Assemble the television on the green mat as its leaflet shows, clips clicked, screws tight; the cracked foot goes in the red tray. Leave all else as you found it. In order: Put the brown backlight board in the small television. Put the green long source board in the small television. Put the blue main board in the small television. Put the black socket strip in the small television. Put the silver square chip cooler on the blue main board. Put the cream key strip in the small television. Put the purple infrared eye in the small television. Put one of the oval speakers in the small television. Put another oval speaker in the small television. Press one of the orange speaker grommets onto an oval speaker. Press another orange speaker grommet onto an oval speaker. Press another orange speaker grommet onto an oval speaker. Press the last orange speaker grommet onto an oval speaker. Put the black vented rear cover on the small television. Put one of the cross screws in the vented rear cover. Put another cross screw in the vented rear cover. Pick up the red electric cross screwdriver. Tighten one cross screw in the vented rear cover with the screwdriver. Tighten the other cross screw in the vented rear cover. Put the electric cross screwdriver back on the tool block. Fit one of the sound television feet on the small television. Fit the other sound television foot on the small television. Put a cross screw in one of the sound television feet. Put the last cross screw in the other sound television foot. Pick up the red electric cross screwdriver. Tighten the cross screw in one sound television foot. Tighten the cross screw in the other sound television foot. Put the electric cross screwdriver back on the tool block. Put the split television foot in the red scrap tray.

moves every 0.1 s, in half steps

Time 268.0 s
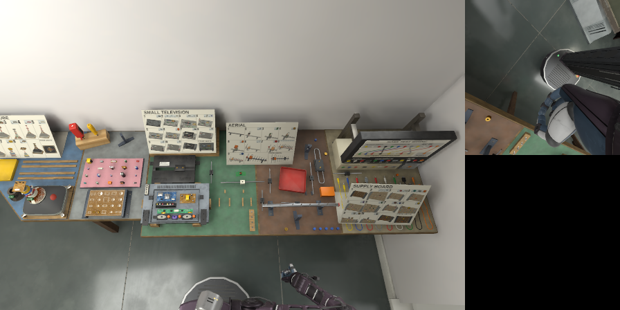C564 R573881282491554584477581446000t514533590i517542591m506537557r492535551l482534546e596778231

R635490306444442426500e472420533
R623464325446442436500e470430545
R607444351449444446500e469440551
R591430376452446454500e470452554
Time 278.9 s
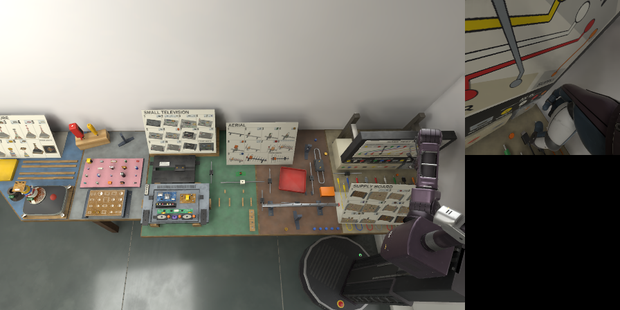C564 R765889419494599513590500545013t514521590i514557592m505537562r492534555l482533550e721786404

R498560499e504562502
R498558499e504558502
R498548499e502550501
R498544499e502546501
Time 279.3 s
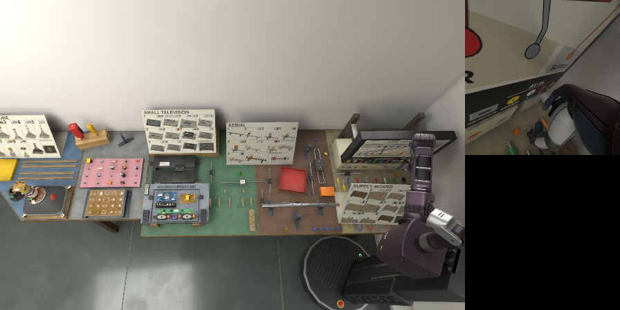C564 R765900419494599513590500545013t514521590i514557592m505537562r492534555l482533550e721797405

R498538499e501540498
R498542499e501544498
R499546497e500548500
R499546497e500548500
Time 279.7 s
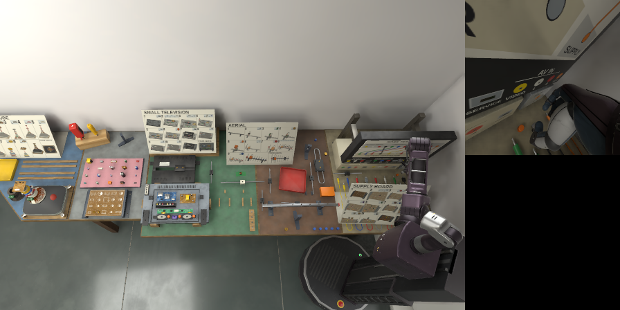C564 R765908419494599513590500545013t514521590i514557592m505537562r492534555l482533550e721805405

R498536499e498540499
R498520499e496524498
hold
hold
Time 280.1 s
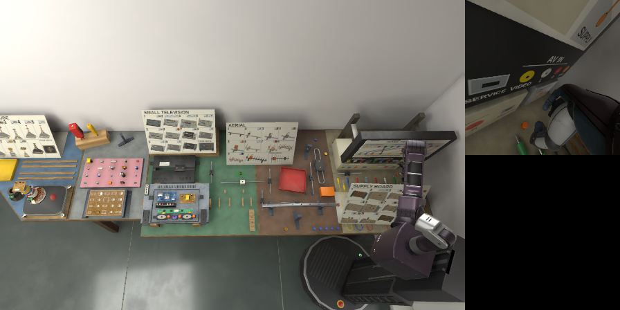C564 R765914419494599513589500545013t514521590i514557592m505537562r492534555l482533550e721811404

hold
hold
hold
R500510500
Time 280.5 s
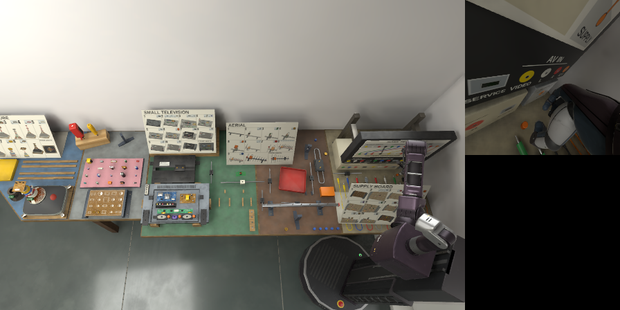C564 R765914419494599513590500545013t514521590i514557592m505537562r492534555l482533550e721811404

R500522500e518516500
R501542503e539530498
R499560506e552542495
R499568506e553550494
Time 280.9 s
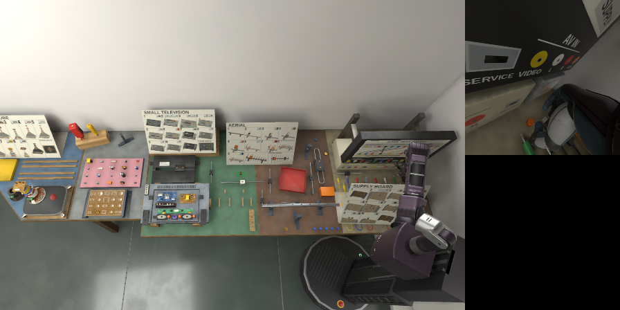C564 R766923420494599513590500545013t514521590i514557592m505537562r492534555l482533550e727816404

R500562504
R499544502500500500500
R500526500
R498512499
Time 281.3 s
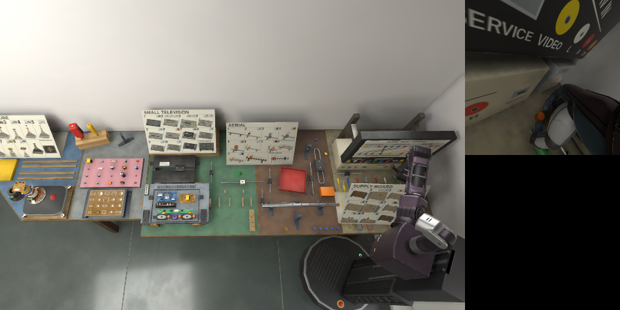C564 R766931421494599512590500544013t514521590i514557592m505537562r492534555l482533550e733823403

hold
hold
Rt500500501
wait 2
R499500497t500505500i501495500
hold
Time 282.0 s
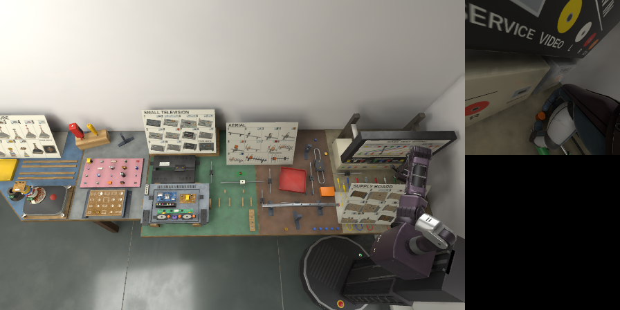C564 R766931421494599512590500545012t515522591i514557592m505537562r492534555l482533550e733824403

Ri500495500
Ri500495500
Ri500495500
Rt499497500i501495500
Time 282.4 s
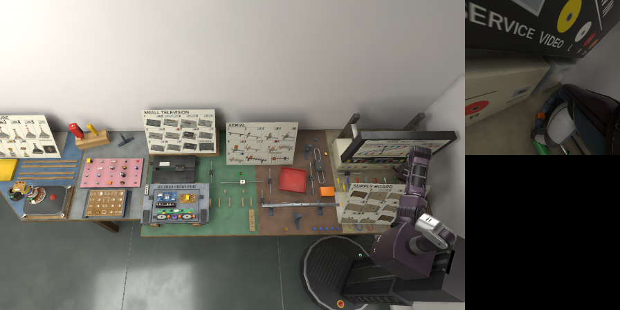C564 R766931421494599512590500544005t516526591i515550592m506537562r492534555l482533550e733824403

Rt499499499i500499499
Rt499503498i500498498m500500499r500500499l501500499
Ri500498498m500500497r500500497l501500498
Rt500504499
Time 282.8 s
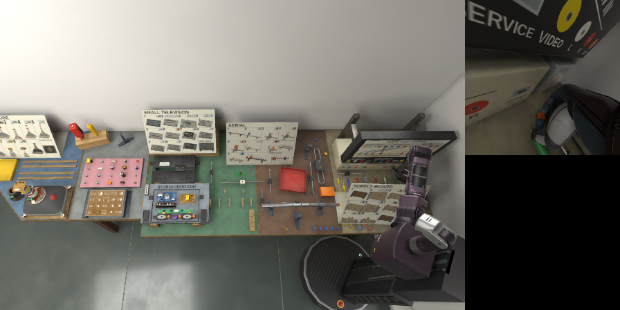C564 R766931421494599512590500544004t515526590i515549591m506537560r492534554l482533548e734824403

Rt500502500i500498500m500500497l500500498
Rt500502500m500500497r500500498l500500498
hold
Rt500503499i501497499r500501498
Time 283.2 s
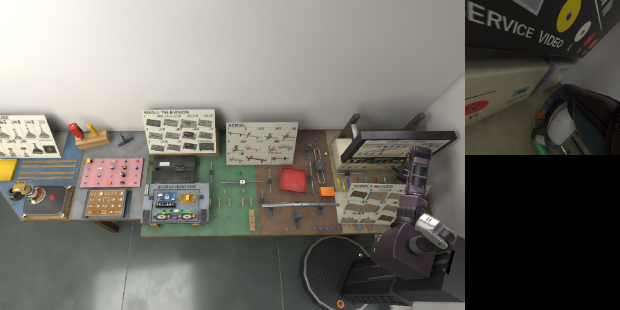C564 R766931421494599512590500544005t515526590i515549592m506537557r492533551l482533546e734824403

R498494499
R499482497
R497462496
R497438494t500503499i500497499
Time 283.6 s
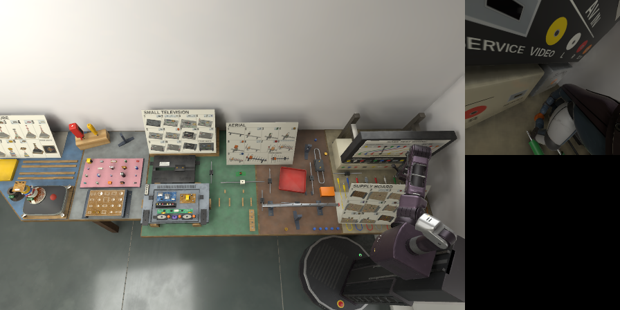C564 R766928420494599512590500545004t515526590i516548592m506537557r492534551l482533546e731821403

R497420492e463436501
R499410493t500504499e467426494
R499408493i501496498e470424489
R500410496t501505498m500500499r500501499l500501499e470426484
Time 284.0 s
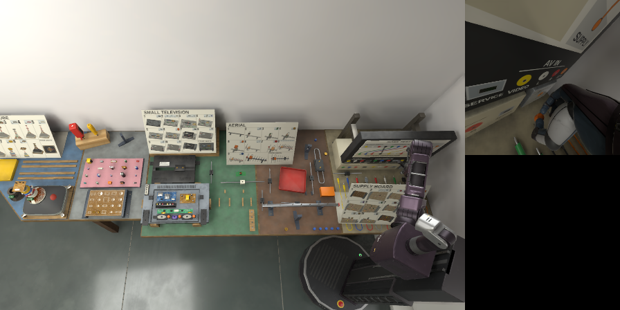C564 R766910419494599513590500544004t515526591i516548592m506537557r492534551l482533546e724807403

R500408496t501506498i501495497m500500498r500501498e474422477
R499410497l500501498e477422470
R497410496t501507497i500494496m500500498r500501498e480424465
R497412496i501494497m500501498l500501498e482426461
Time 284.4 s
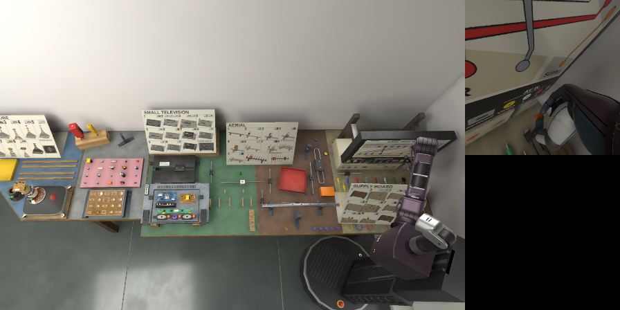C564 R766892419494599513590500545004t515526591i515548592m506537555r492536548l482535544e719792397

R499424497t501506497i501495497r499501498e487438464
R499446497e492456471
R499468497t501503499i500497499r499500500
Rm500499502r500499502l501499502
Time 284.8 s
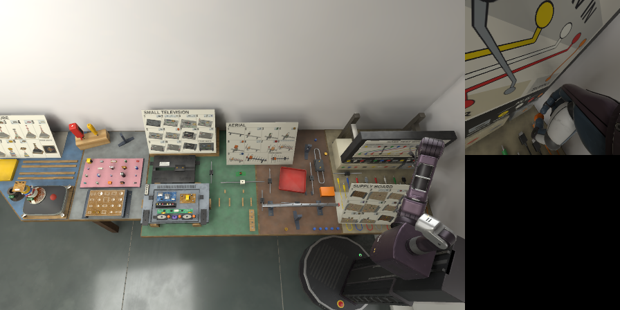C564 R766883418494599513590500544004t515526591i515548592m506538553r491536547l482535543e717782391

hold
Rm500499503r500499502
Rl500499501
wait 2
R498496499
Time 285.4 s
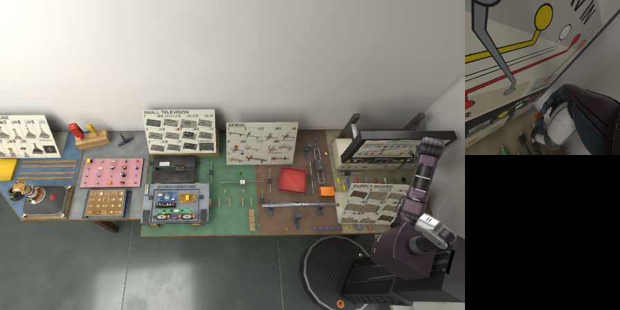C564 R766883418494599512590500544003t516526591i515548592m506537557r491535550l482534545e717782391

R498484499e501488503
R498468499e501472503
R498454499e502456501
R498444499e500448496
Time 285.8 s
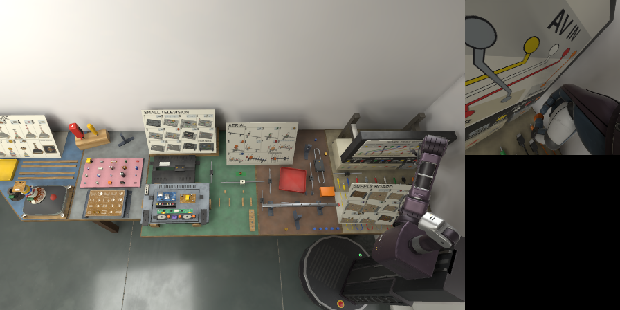C564 R766876419494599512590500544003t516526591i515548592m506537557r491535550l482533545e717777391

R498442499e500446496
R499444497e499450497
R499452497e502454501
R498456499e503456504
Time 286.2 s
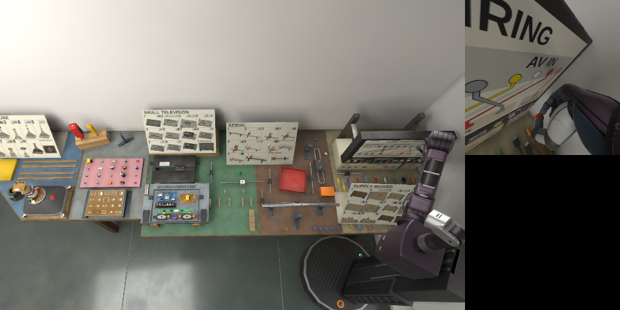C564 R766867418494599513590500544003t516526591i515548592m506537557r491535550l482533545e717766390

R498454499e504454502
R498452499e501456503
R499450497e500454500
R497458496e501460503
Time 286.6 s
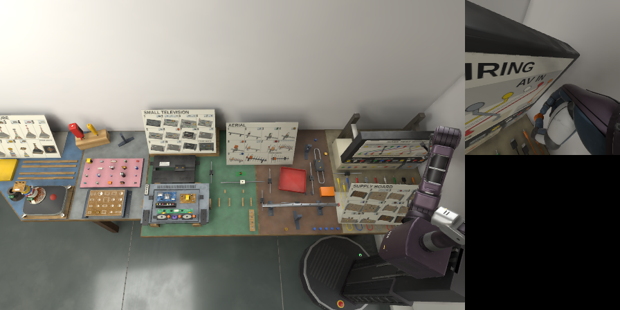C564 R766858419494599512590500544003t516526591i515548592m506537557r491535550l482533545e717757390

R498468499e504468509
R498484499e504484509
Re503496506
hold
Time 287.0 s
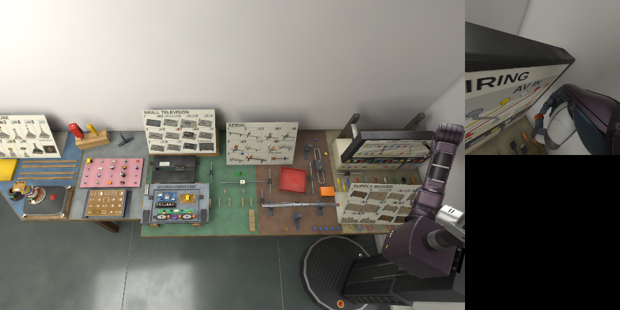C564 R766854419494599512590500545003t516526591i515548592m506537557r491535550l482533545e717753391

hold
hold
B502502500
B505505499
B509509497
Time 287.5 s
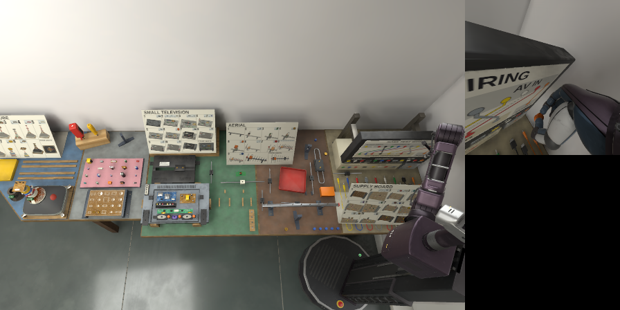C564 R765854418494599512590500544003t516526591i515548592m506537557r491535550l482533545e716753391

B513514496
B517518495
B520522494
B523525493
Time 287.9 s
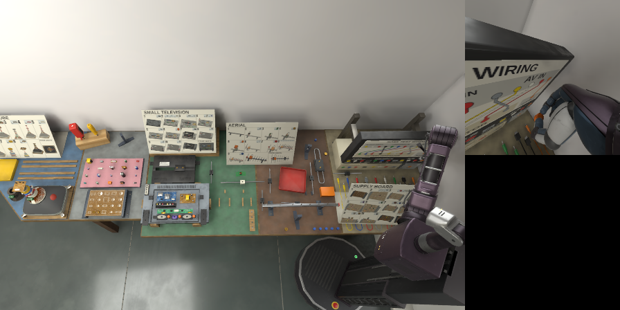C564 R757854415494599513590500543003t516526591i515548592m506537557r491535550l482533545e708753388

B527529493
B531532492
B534535491
B536538489
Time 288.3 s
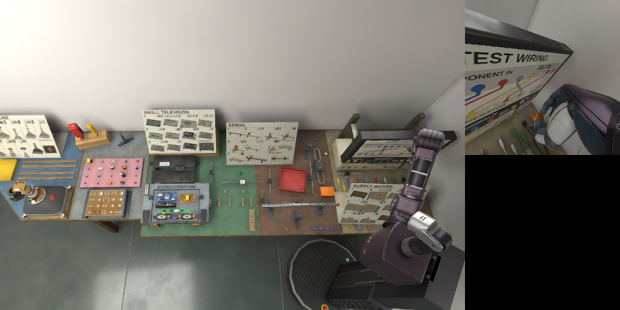C564 R743854408494599513591500541003t516526591i515548592m506537557r491535550l482533545e693753383

B539541489
B541543488
B544545488
B546548487
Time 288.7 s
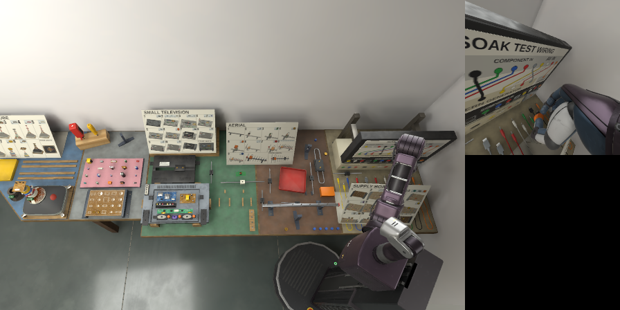C564 R723854401495599513593500538003t516526591i515548592m506537557r491535550l482533545e672753377

B548550486
B550552486
B551553486
B552554485
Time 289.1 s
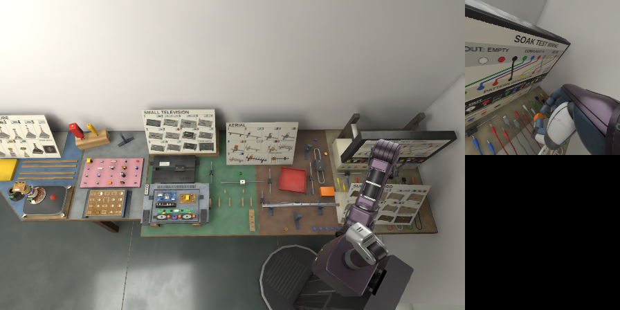C564 R698854392495599513594500534003t516526591i515548592m506537557r491535550l482533545e646753371

B552555485
B553555485
B553555485
B553555485
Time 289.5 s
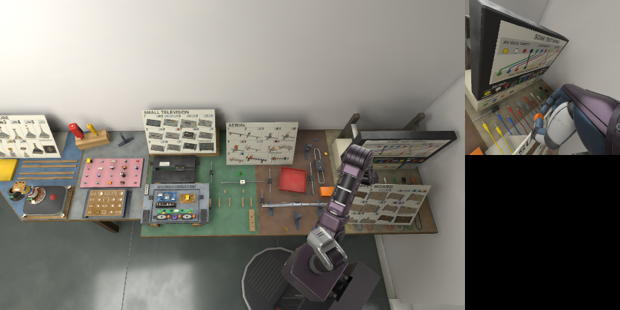C564 R671854384496599513596500530003t516526591i515548592m506537557r491535550l482533545e619753365

B552554486
B552553486
B551552486
B549551486
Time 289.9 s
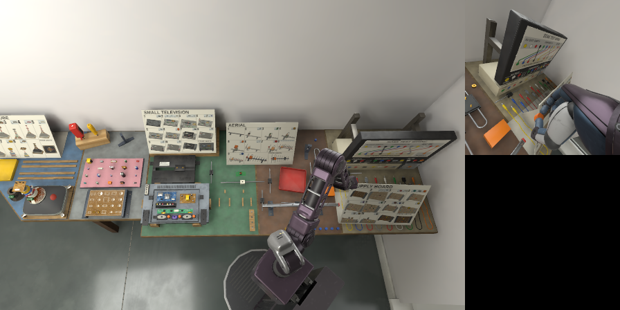C564 R644854378497599513597500526003t516526591i515548592m506537557r491535550l482533545e591753361

B548551486
B546548487
B543545488
B541543488
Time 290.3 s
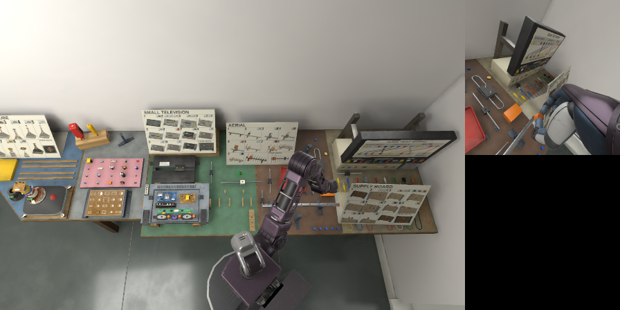C564 R620854373497599514598500522003t516526591i515548592m506537557r491535550l482533545e567753358

B539542488
B537538490
B533535491
B530532491
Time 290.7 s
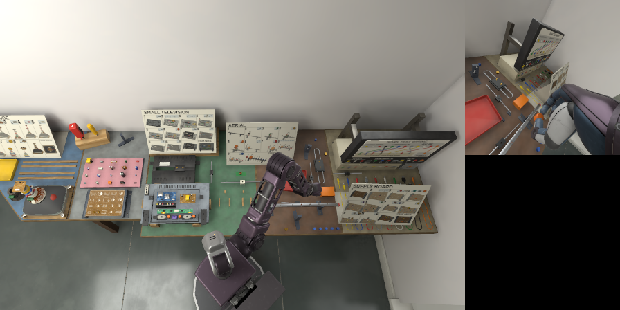C564 R601854370498599514598500519003t516526591i515548592m506537557r491535550l482533545e547753356

B527529492
B524525494
B520521495
B517517495
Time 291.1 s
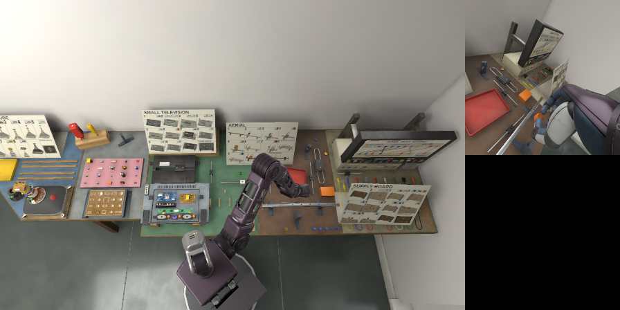C564 R588854368498599514599500517003t516526591i515548592m506537557r491535550l482533545e534753356

B513513496
B509509497
B505506499
hold
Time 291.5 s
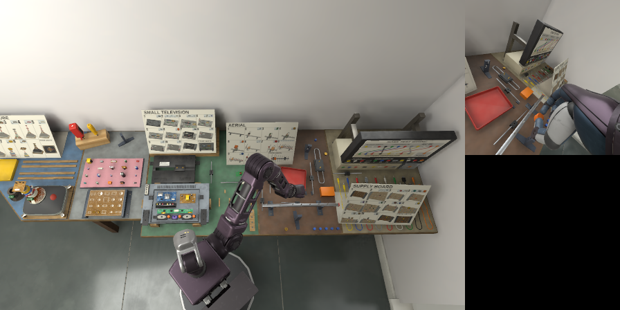C564 R583854367498599514599500516003t516526591i515548592m506537557r491535550l482533545e529753356

hold
hold
hold
hold
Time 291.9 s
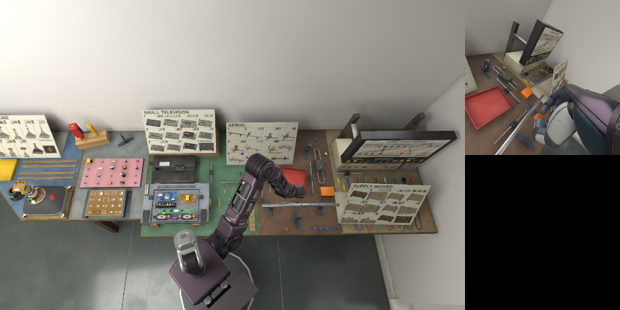C564 R583854367498599514599500516003t516526591i515548592m506537557r491535550l482533545e529753355

hold
hold
R497504501499504502500
R494508503500508504500
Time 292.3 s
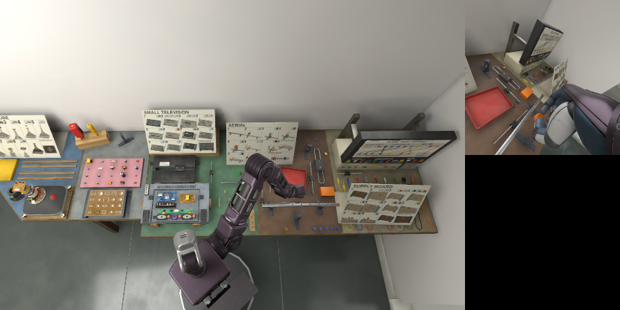C564 R583854367498599514599500515003t516526591i515548592m506537557r491535550l482533545e528753356

R491514504501512507500e509506500
R488516505501516507500e512506499
R487520507502518510500e512508502
R483524507502522510500e509512505
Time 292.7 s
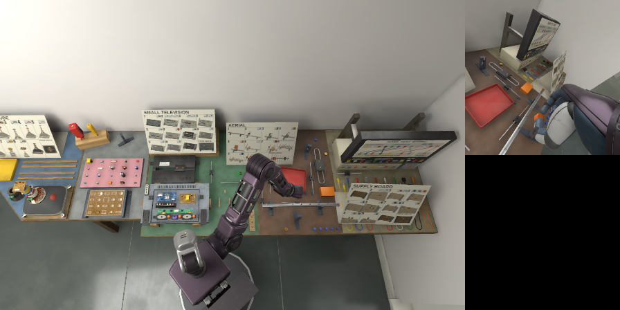C564 R581857368494599515600505505003t516526591i515548592m506537557r491535550l482533545e530754356

R481526506502526513500e508514506
R478528504502528513500e508516506
R476528503504528513500e509516509
R472530501505530512500e510518507
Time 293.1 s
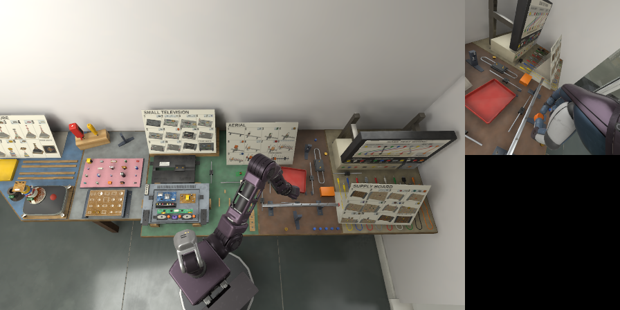C564 R578862370489598517599513490003t516526591i515548592m506537557r491535550l482533545e531757357

R470530500505530512500e513516505
R467532499505530512500e521516499
R462532498507530513500e536512487
R459532497507530513500e558512471
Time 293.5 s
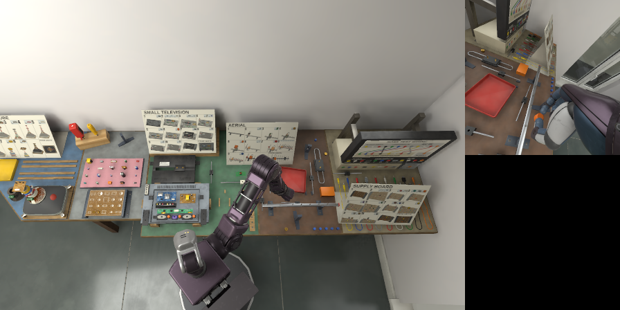C564 R572868370485596524593521472003t516526591i515548592m506537557r491535550l482533545e535759356

R460528495508526511500e571514458
R463524494506522510500e574520453
R463522494505518507500e569526455
R460522495505518507500e565534457
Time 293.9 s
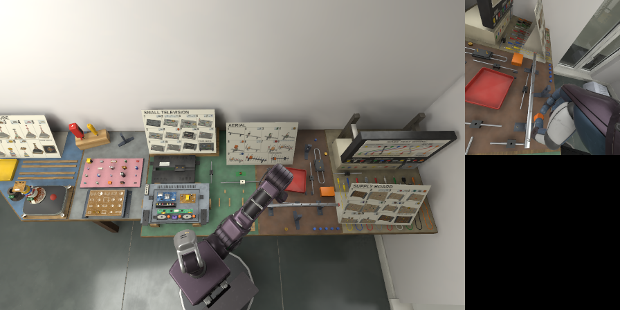C564 R565874370483594531586529458003t516526591i515548592m506537557r491535550l482533545e549762348

R458520494505518507500e558538462
R454520494505516507500e551542468
R451518495507514508500e543544473
R448518496508512506500e535544480
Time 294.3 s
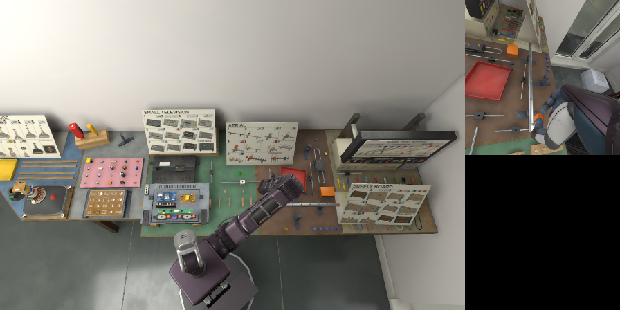C564 R556878369482591537578536449003t516526591i515548592m506537557r491535550l482533545e559770341

R448514496508512506500e528542485
R446512495506510505500e523540491
R449510494506508505500e515536497
R454508494506506505500e513532498
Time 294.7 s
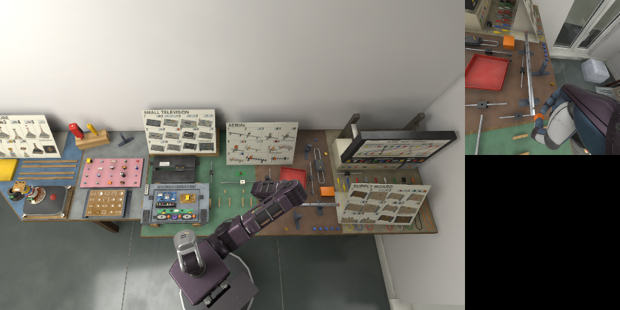C564 R546880369481589542573541445003t516526591i515548592m506537557r491535550l482533545e564778339

R462504496504506505500e506526501
R472502497e504520502
R483502498502502501500
hold
